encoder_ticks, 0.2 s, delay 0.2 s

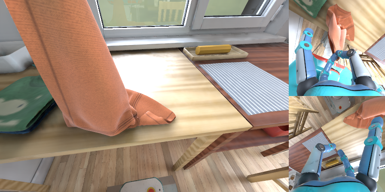R joints 100 64 -57 125 120 -100 73, 312 -181 356, 0 -1 -100, 96 26 -1, 11, tips 0 -13 123, 92 0 112, 0 12 123, -94 0 110. L joints 110 44 -67 114 -63 94 82, 318 65 345, 0 0 -100, 97 -25 0, 0, tips 0 4 120, 76 0 122, 0 -5 118, -78 0 121. Torso joints 399. Base. Head -8 45. Camera 158 -11 253, 70 -10 -71, -14 -99 0
3188,2774,1402,3474,3417,905,2882,11,0,-13,123,92,0,112,0,12,123,-94,0,110,3299,2545,1289,3346,1332,3112,2978,0,0,4,120,76,0,122,0,-5,118,-78,0,121,399,0,0,2048,1957,2559

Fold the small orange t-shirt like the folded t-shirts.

3151,2767,1401,3494,3382,917,2809,21,0,-16,123,96,0,108,0,18,123,-96,0,108,3269,2501,1253,3339,1275,3076,2989,0,0,-18,100,76,0,122,0,24,90,-78,0,121,399,0,0,2048,1955,2559
